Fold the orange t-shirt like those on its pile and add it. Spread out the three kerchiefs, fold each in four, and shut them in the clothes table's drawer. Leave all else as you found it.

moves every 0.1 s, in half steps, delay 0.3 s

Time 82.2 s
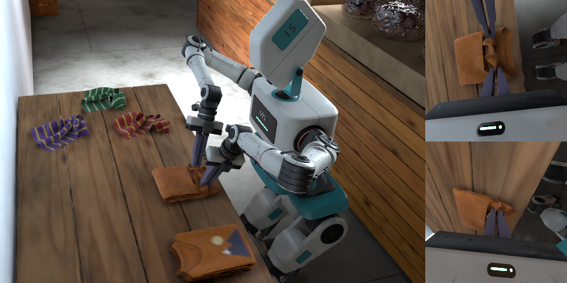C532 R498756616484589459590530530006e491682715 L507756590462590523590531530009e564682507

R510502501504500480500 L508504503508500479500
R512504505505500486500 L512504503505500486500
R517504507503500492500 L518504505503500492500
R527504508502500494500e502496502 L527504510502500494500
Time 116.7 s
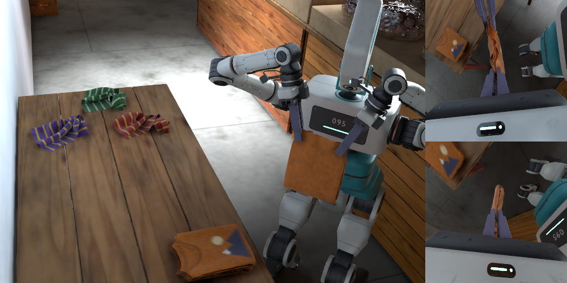C532 R583697570525593474545513589007e519672628 L611697556463593504544514589007e705670545

B503500564
R498500500 B503500558
L498500500500500498500 B502500552
B502500546
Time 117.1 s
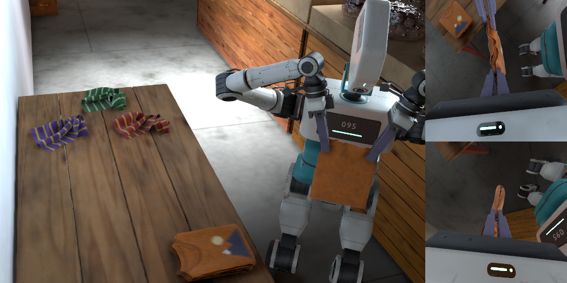C532 R602697558530593480524513596007e526671602 L632697551463593496523514596007e725670560

B501500539
B501500530
B501500522
R498500500 L498498500 B501500514
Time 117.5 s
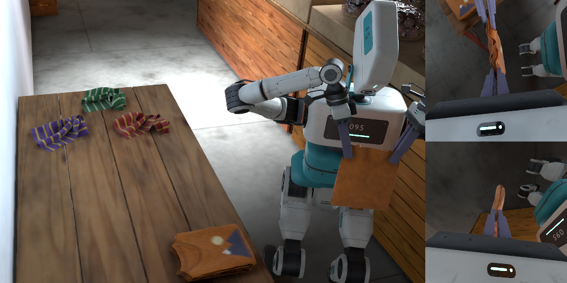C532 R615697553533593484509513599007e533672585 L646697550465593490508514599007e736670573

R498500500 B501500506
L498500500 B505500501
B515500500
L500502498500500500500 B527500500
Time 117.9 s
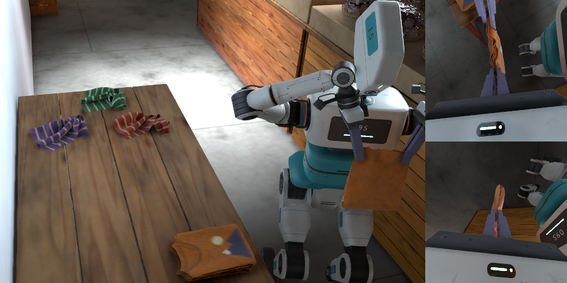C532 R620697551533593486503513599007e536672580 L652697550465593488503514599007e739670577

B539500500
B548500500
B555500501
B561500501
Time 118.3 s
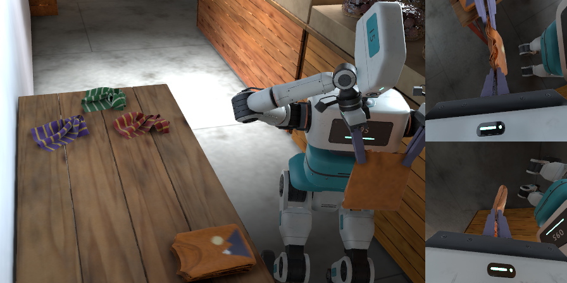C532 R620697543534593486503514599007e535672569 L652697542465593488503514599007e739670566

B564500500
B565500500
B563500500
B559500500
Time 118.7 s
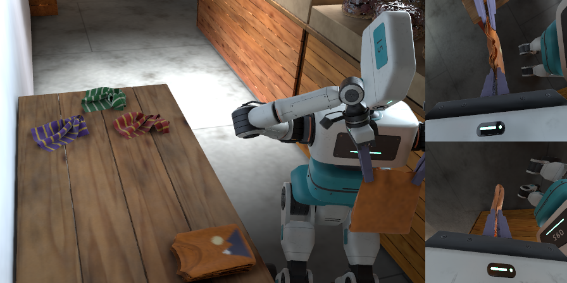C532 R620697522534593486503514599007e535672550 L651697521465593488502514599007e738670548

B553500500
B546500501
B537500501
B526500500
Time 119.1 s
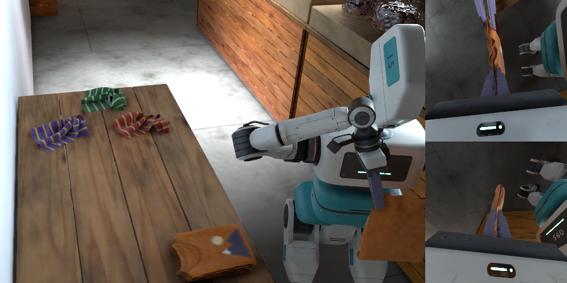C532 R619697491534593486503513599007e534672517 L650697490465593488502514599007e737670514

B514500500
B504500498
B500500493
B501500485
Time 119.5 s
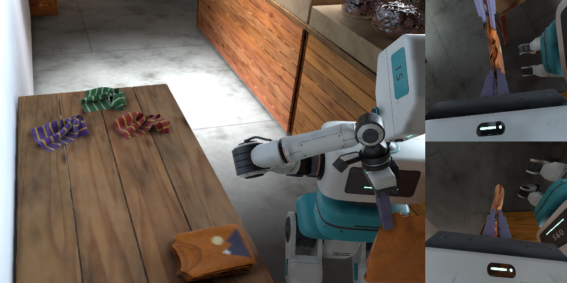C532 R618697476534593487503513599007e533672504 L650697475465593488502514599007e737670502

B504500477
R498500498 B506500469
R498500500 B508500461
L498500500 B509500454
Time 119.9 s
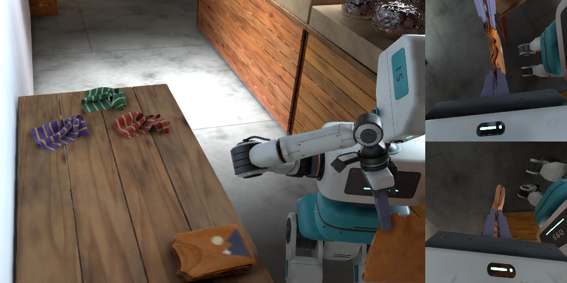C532 R616697476533593486505513599007e532672507 L648697475465593488505514599007e735670500

R498500500 B510500447
B510499441
B511499436
L498500500500502500500 B512499431
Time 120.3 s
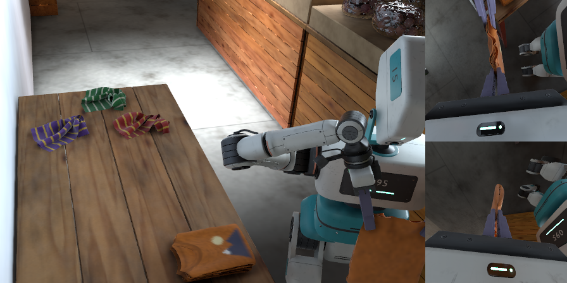C532 R603697476531593481518513597007e523672520 L634697470464593493518514597007e722670481

B513499427
B513499423
R498500502 B513499421
R498500502500502500500 B514499419
